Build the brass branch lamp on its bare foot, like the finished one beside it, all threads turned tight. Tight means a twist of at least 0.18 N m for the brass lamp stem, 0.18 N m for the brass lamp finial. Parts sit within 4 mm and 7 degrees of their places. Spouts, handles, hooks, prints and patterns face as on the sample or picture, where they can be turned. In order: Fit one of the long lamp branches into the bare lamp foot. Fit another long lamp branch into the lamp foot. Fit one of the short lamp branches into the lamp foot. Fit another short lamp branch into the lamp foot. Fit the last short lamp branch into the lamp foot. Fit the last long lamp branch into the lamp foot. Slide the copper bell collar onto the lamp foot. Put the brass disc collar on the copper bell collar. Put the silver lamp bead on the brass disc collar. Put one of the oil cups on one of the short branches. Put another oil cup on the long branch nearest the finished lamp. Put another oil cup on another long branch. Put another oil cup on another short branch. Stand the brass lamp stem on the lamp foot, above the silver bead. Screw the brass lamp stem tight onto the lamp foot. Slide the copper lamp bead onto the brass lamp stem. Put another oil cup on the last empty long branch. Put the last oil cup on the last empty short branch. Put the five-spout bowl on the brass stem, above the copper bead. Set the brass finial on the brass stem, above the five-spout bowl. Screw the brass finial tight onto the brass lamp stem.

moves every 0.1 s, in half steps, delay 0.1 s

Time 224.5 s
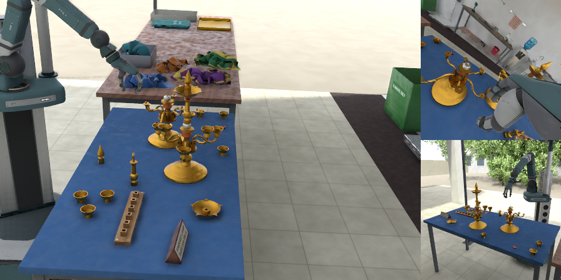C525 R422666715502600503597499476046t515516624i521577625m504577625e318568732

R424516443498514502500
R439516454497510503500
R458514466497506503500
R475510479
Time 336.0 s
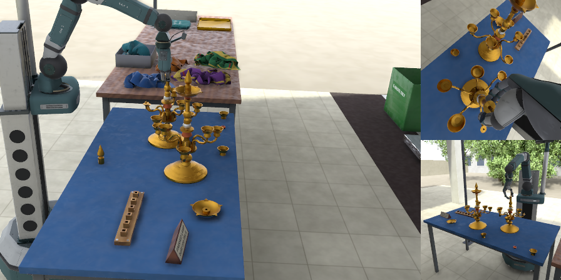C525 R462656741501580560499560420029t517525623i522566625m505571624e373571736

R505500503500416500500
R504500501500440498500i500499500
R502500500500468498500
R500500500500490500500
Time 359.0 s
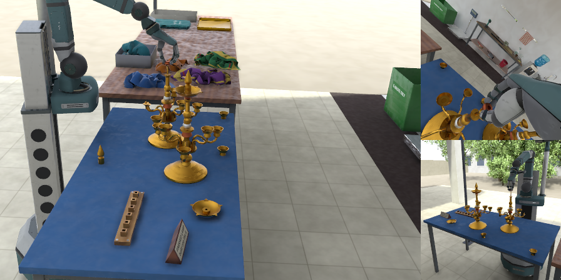C525 R462641742501600501600500496016t515530624i521560625m504562625e347565742

R500508500t502512497m500494498
hold
R502502500
R502502500
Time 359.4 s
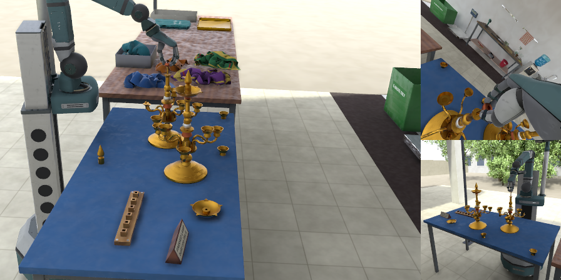C525 R462642742501600501600499496016t516530624i521560625m504561625e348565742

R502502498
R502502498
hold
R502502500
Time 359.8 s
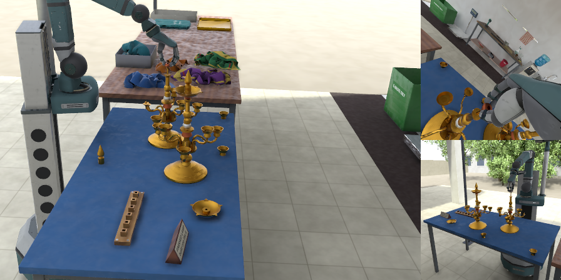C525 R462642742501600501600499496016t517529624i521559625m504561625e348565742

R500504500
hold
hold
hold
R500508500
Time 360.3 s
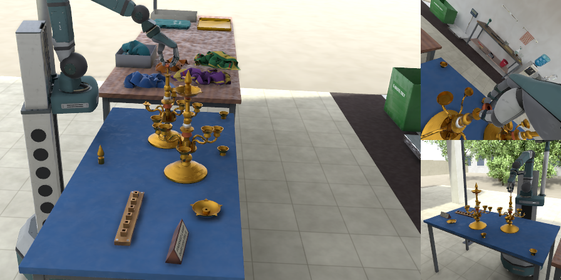C525 R462643742501600501600499496016t517529624i521559625m504561625e348565742

R498518500
R498528500
R500532500
R500526500
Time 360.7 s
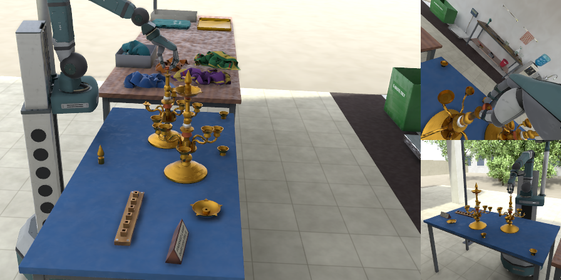C525 R462647742501600501600499496016t517529624i521559625m504561625e349565742

R500518500t499513497i500493498m500496498
R500512500
R500508500
hold
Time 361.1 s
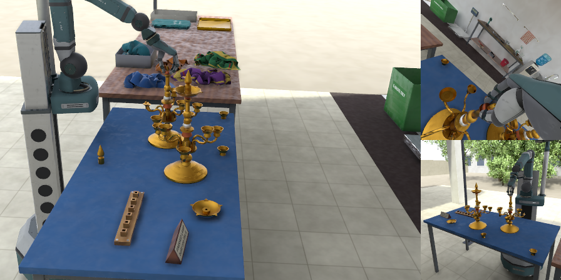C525 R462651742501600501600499496016t516530624i522559626m504561625e351565741

hold
Rt500506499i499497499m500497499
Rt500499500i500499500m500499500
Rt500498500i500502500m500502500
Rt500496500i500504500m500504500
Rt500491499i500513499m500509499
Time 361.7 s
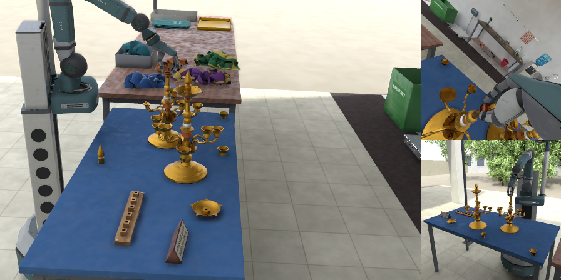C525 R462651742501600501600499496019t516527625i522561626m504563625e351565741

Rt500490500i500514500m500511500
Rt500495500i500510500m500508500
Ri500503500
hold
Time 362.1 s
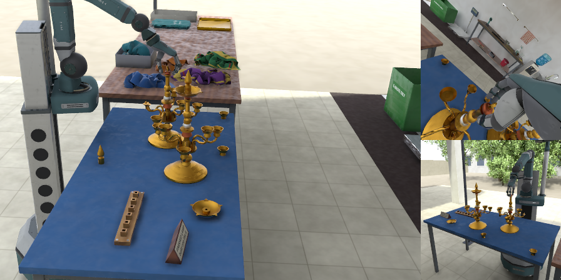C525 R462652742501600501600499496040t515519625i522574626m504573625e352565741

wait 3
R500488500i499500500
R500474500
R500450500
R501440506504504501500
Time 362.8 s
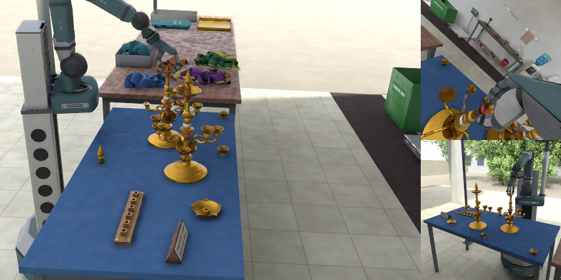C525 R462649742501600501600499496039t516520625i521574625m504574625e350565742

R508474525520522508500
R514520544536540515500t500506500i500495500m500495500
R523552556543554519500
R531566565546562521500i500495500m500495500
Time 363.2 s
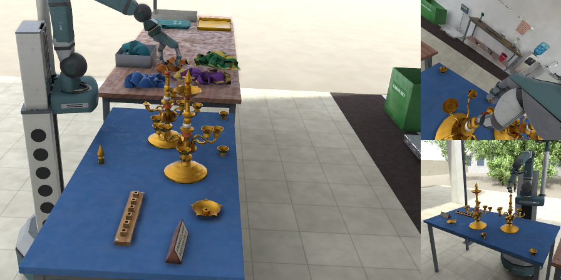C525 R463644747496599515598507480037t516521625i521573625m504573625e352565741

R537572567546570525500t499505500i500495500m500495500
R544576568542574525500t500504499i500498500m500499500
R550578571539576526500t500502500i500498500m500498500
R557580571535578527500t500504499i500497499
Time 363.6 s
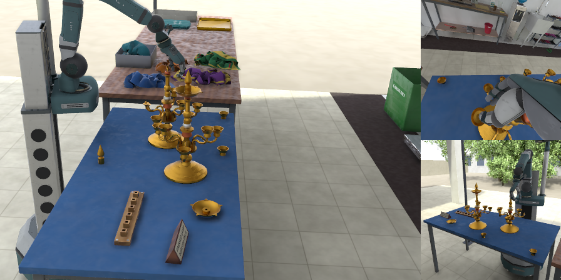C525 R471659763496587550573536442024t515527624i521566625m504567625e371565742

R561580571528578526500t500499500i501500500m501500500
R565578570524576525500t500504499i500497499m500499499
R568576569517574523500t500499500i500501500m500499500
R570574568513570522500
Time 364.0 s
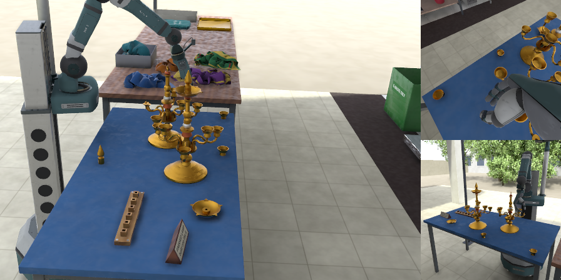C525 R485676779514575565522561424021t515529624i521565625m504566625e396572750

R571572570508564519500i500501501
R573572570506562517500
R574572568503558516500
R576570567501554514500
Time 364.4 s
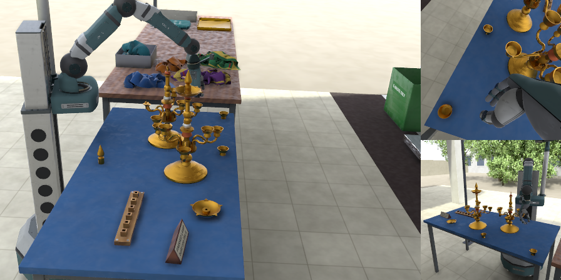C525 R502693794534575558473566430022t515529624i521566625m504565625e417589761

R576566565500548510500
R571562560498540509500
R553558544499530506500
R535554529500520502500
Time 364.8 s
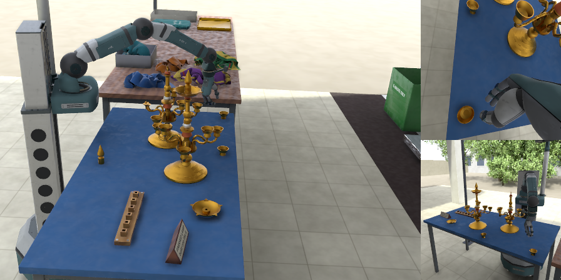C525 R519708808544579542443561445022t515529624i521565626m504565625e433617772

R520540514
R507528505
R502514500
R502504500500500500500
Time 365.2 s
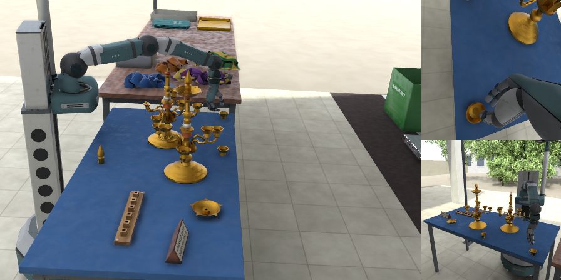C525 R524718812547580538438560450022t515529624i521565626m504565625e437633775

hold
hold
hold
hold
R500498500
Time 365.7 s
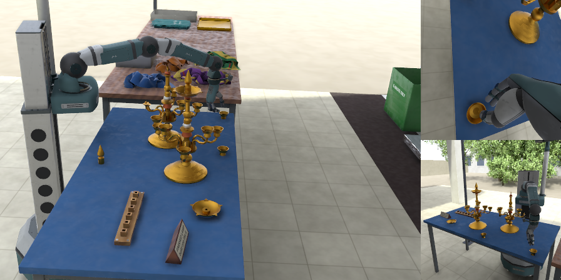C525 R524718812547580538438560450022t515529624i521565626m504565625e437634775

hold
hold
hold
R502512500
R502524500
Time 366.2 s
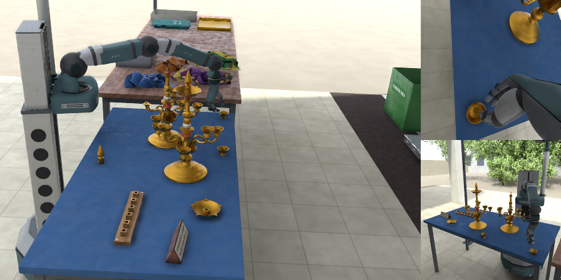C525 R524718812547580538438560450022t515529624i521565626m504565625e437634775

R502536500
R504540501
R507532503
R507520505
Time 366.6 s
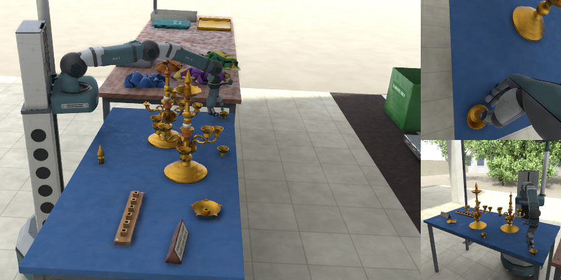C525 R524725812547580538438560450022t515529624i521565626m504565625e438640775

R503510503
hold
hold
Rt500504501i500494500m500495500
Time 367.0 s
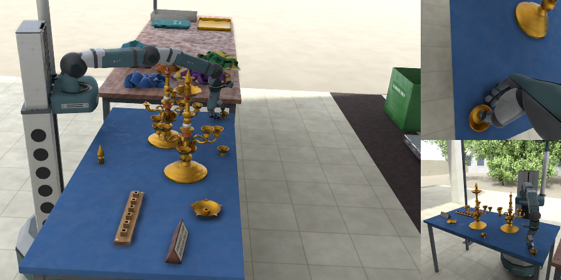C525 R525728813547580538438560450022t515529624i521565626m504565625e438645776

hold
Rt500504500i500494500m500495500
Rt500506500i500494500m500495500
Ri500494500m500495500
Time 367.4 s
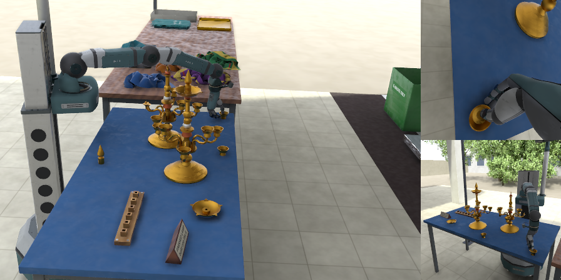C525 R525728813547580538438560450012t515533625i521559626m504560625e438645776

Rt500505500i500493500m500495500
Rt500505500i500494500m500495500
Rt500505500m500495500
Rt500503499i500496499m500499500
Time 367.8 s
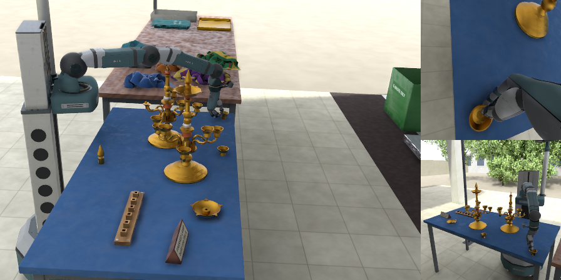C525 R525728813547580538438560450001t515538625i521553626m504554625e438645776

R500496500t500508497i500493498m500499499
R500490500t501513495i499491496m500498498
R500484500t502515494i499490495m500497497
R500482500t502515495i499489496m500495498
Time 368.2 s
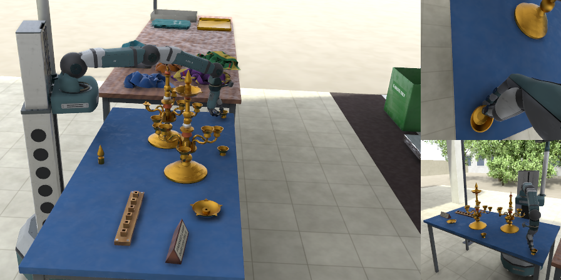C525 R525726813547580538438560450000t515539624i521551626m504553625e438644776

R500474498i499489496
R500466498
R500466500
R500474500
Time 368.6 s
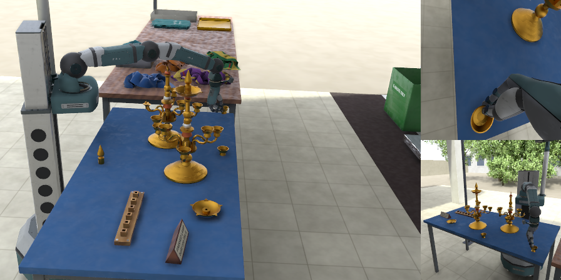C525 R525720812547580538438560450000t515539625i522549625m504552625e438639775

R500486500
hold
hold
hold
R491494496500502500500
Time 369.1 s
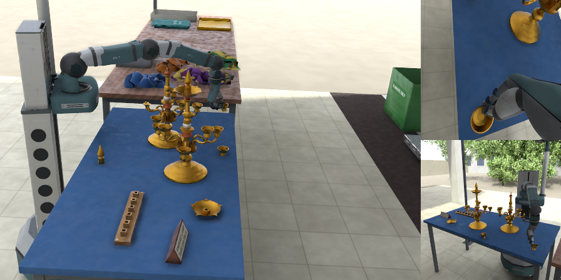C525 R525718813547580538438560450000t515539625i522549625m504552625e437637775

R480488492498504502500
R462478484497504505500t503516494m501496498
R443470474497506507500
R422458464495506507500
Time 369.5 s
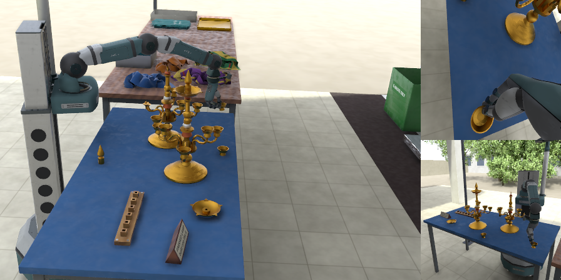C525 R521715811546581536436559450000t515539625i522549625m504552625e436628775

R407454457496506509500
R397454453495506507500
R395456450497506507500
R397456449497504507500
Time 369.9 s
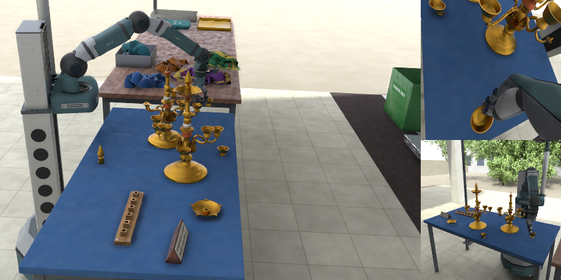C525 R501706802544584532431554452000t515539625i522549625m504552625e425603770

R397458449497504507500
R397458449497504507500
R394458448
R396460447499502504500
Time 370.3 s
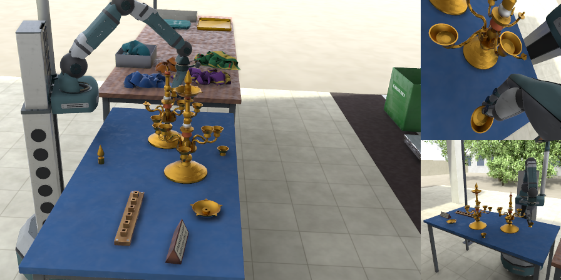C525 R478697790542586529428551454000t515539625i522549625m504552625e410584763

R396460447
R396460447499500504500
R396462447499500504500t504516494
R396464447
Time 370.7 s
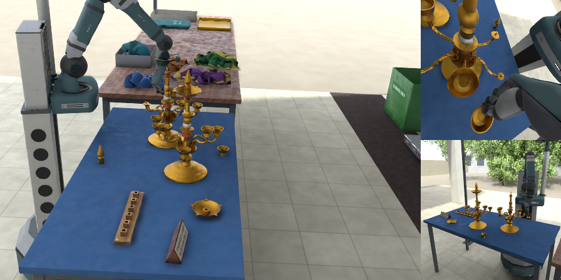C525 R455688779541586529427550454000t515539625i522549625m504552625e390571754

R400468448
R419480457
R440496468
R467512483
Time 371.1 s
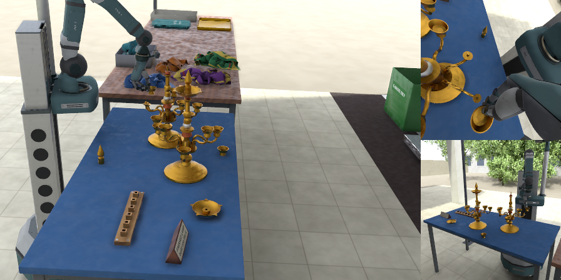C525 R433682768541587529426550454000t515539625i522549625m504552625e368565744

R489520494
R500514500498502502500
hold
hold
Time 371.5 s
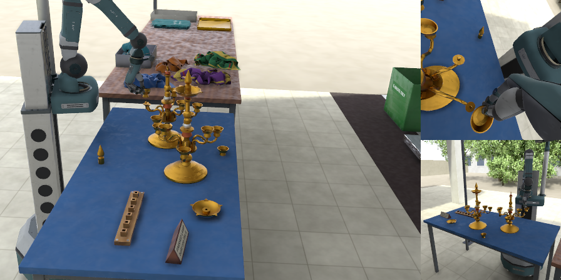C525 R429685765540587528425549455000t515539625i522549625m504552625e367565744

R505504493
R510510488
R513514483502500500500
R512514481
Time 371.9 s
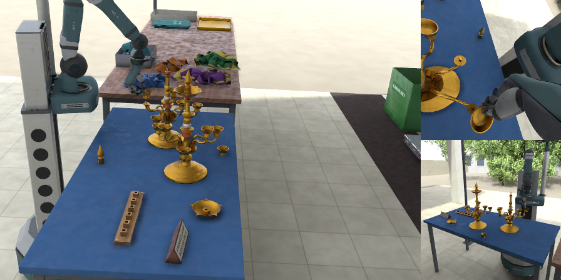C525 R430686764540587528425549455000t515539625i522549625m504552625e368565744

R507514486500500502500
R503514495t505517494
R502512500
R502508500
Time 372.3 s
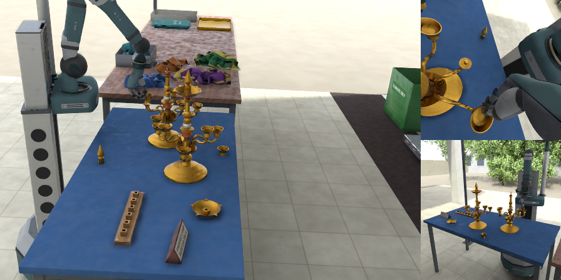C525 R432689761539588529425548455000t516539625i522549625m504552625e372565745

R500506500
R501504504
R499504504
R496502501
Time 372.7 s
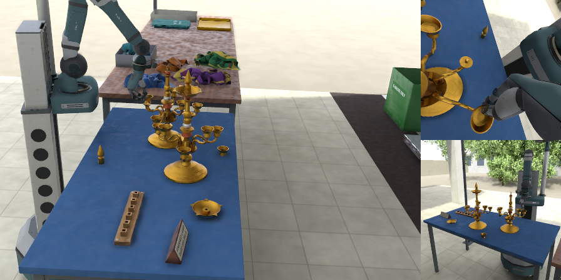C525 R432691761539587529425548455000t516539625i522549625m504552625e374566745

R495502497
R499502496
R502502498
R502502500
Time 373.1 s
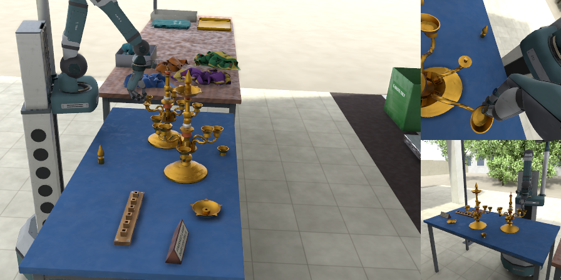C525 R432691761539587529425548455000t516539625i522549625m504552625e374566745

R502504502
R502508502
hold
hold
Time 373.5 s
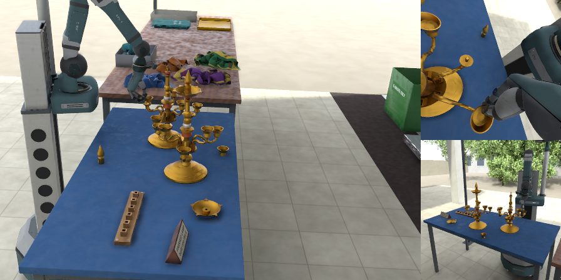C525 R432692761539587529425548455000t516539625i522549625m504552625e376566746

hold
Rt502509497i499496498m500498499
Rt499500500i500501500m500499500
Rt500498500i500502501m500502500
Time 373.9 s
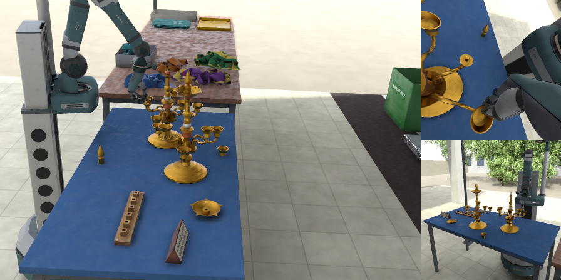C525 R432693761539587529425548455000t516539625i522549625m504552625e376566746

Rt501496500i500504501m500504500
Rt501491499i500515500m500509500
Rt501489499i501519499m500511500
Rt500493499i499514499m500508500
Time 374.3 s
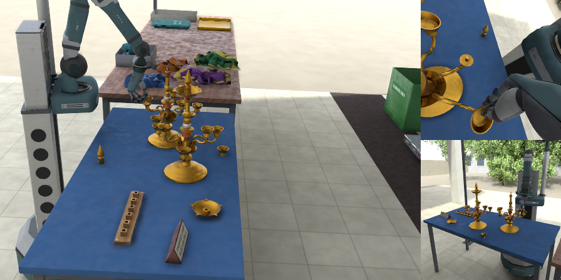C525 R432693761539587529425548455006t516534625i522553626m504556625e376566746

Rt499499500i499506499
Ri499499500
hold
hold
Rt500501500
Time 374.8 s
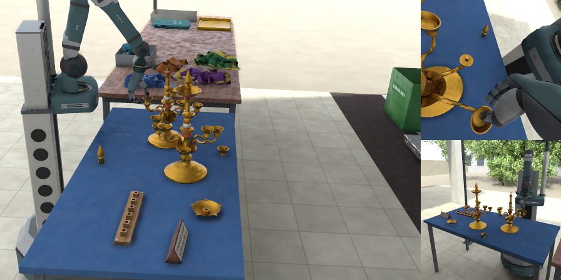C525 R432693761539587529425548455021t515529624i521565625m504564625e376566746

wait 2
R495492497
R493480495
R493462497
R501446504
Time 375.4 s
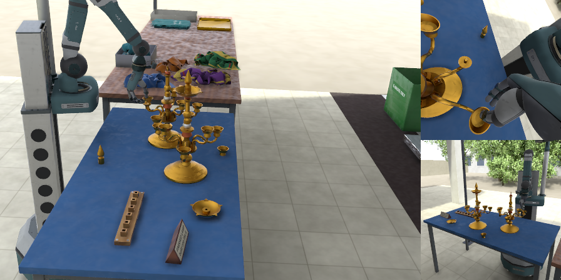C525 R431691761539587529425548455020t515529624i521564625m504564625e373565745

R517430523500500498500
R536420541500498498500t500499500i500501500m500501500
R557414545500498498500
R574414539502500498500
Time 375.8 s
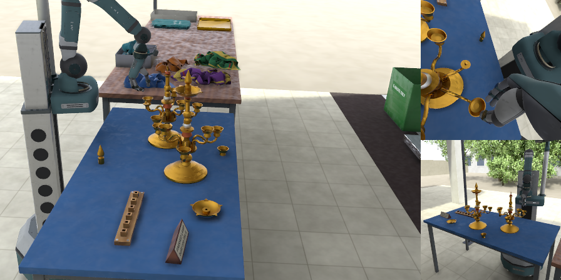C525 R435676765540587529426549455020t515529624i521565625m504564625e365564743

R589420523502500498500
R600428507503498495500
R608442486
R610454471503500497500
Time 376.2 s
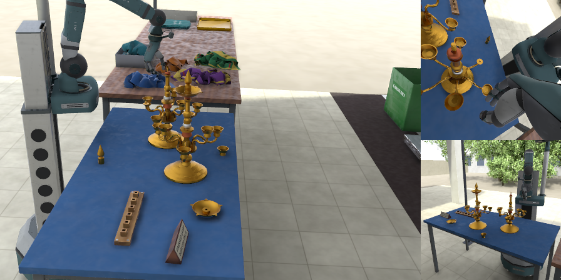C525 R456656770542586530427551455022t515528624i521565625m504565625e376566746

R611468457503500495500
R611482447503500495500
R607496435503500495500
R601510428503500493500
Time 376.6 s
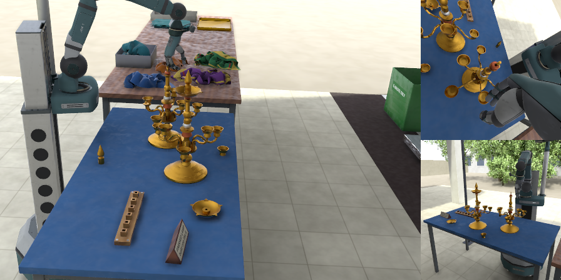C525 R477650762543585532428553455022t515528624i521565625m504565625e389569746

R593524422503500493500
R586536417501500494500
R578552415501498494500
R567566415
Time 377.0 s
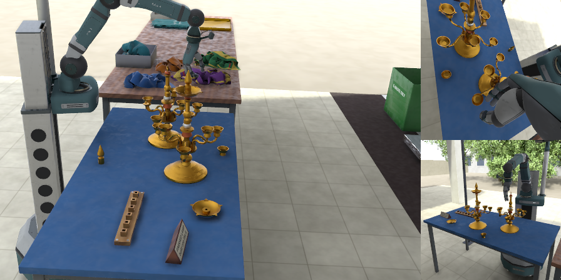C525 R498654745545583533430556456022t515528624i521565625m504565625e405577742

R558578418501500496500
R548588422501500494500
R539596428
R532602433
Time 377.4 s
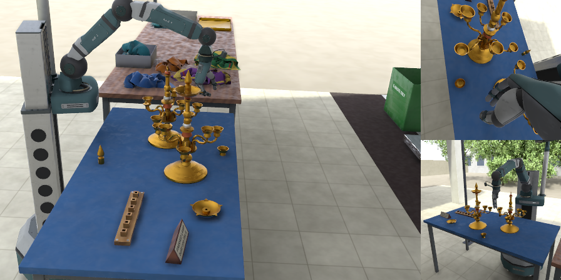C525 R511670727547581534432558455022t515528624i521565625m504565625e419588735

R527608439499500496500
R522612442
R515612448499500496500
R511608457
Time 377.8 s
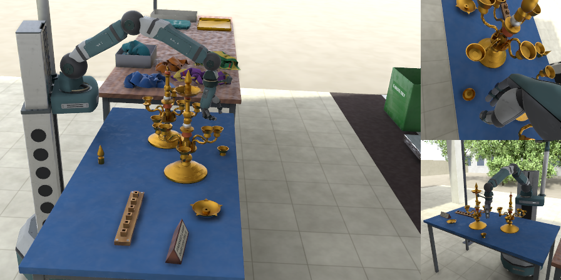C525 R517693714548581534433559455022t515528624i521565625m504565625e429600728

R507594468
R504578481
R502554491
R499534496
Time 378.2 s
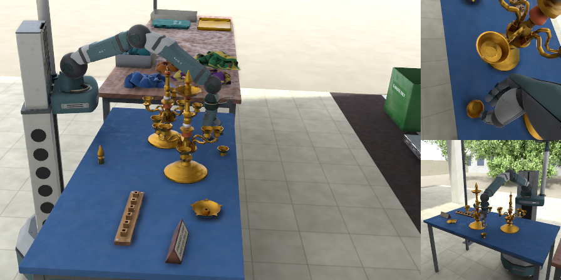C525 R519713706549580534434560455022t515528624i521565625m504565625e435612723

R498516498
R500504500
hold
hold
R500512500
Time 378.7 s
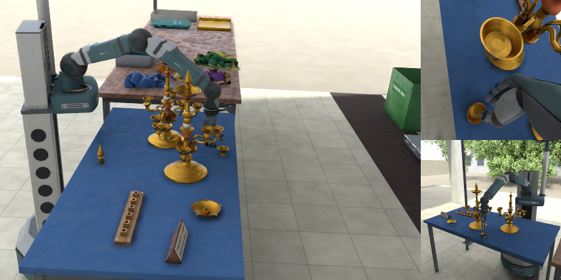C525 R519718706549580534434560455022t515528624i521565625m504565625e436615723

R500526500
R502536502
R502540502
R505532503500500498500
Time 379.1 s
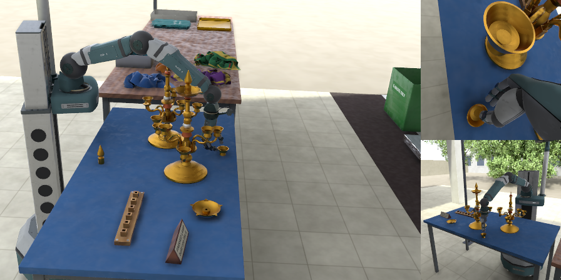C525 R520723706549580534434560455022t515528624i521565625m504565625e437618722

R507522505
R505510505
hold
hold
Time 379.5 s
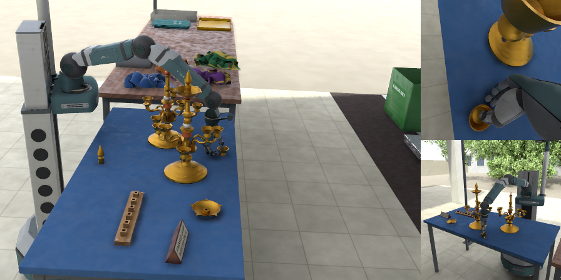C525 R521728707550580534434560455022t515528624i521565625m504565625e439622723

Rt500505500i500496500m500496500
hold
Rt500505500i500496500m500496500
Rt500504500i500496500m500496500
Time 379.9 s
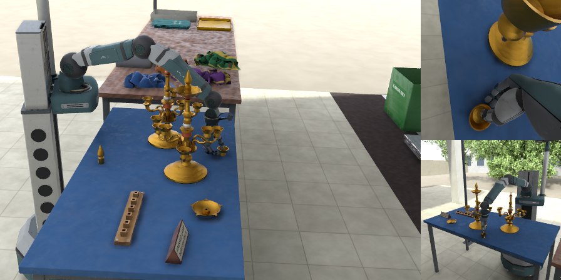C525 R521728707550580534434560455014t515533624i521562625m504561625e439622723

Rt500504500i500496500m500496500
Rt500504500i500496500m500496500
Rt500504500i500496500m500495500
Rt500504500i500496500m500495500
Rt500504500i500496500m500495500
